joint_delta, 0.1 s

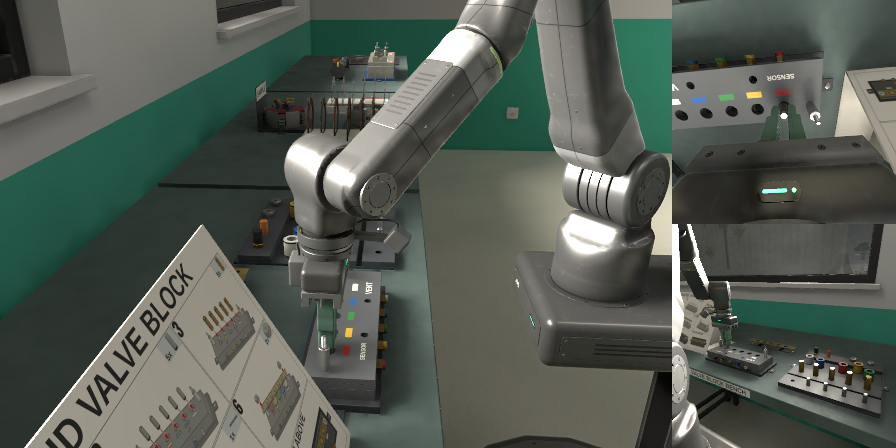R joints -40 41 86 0 53 41, 488 273 888, 1 0 -100, 1 100 0, 11. Torso joints 432. Base. Camera 413 902 1316, 9 -91 -40, -100 -9 -1

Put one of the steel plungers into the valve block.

R500505504500491500490 B500500500
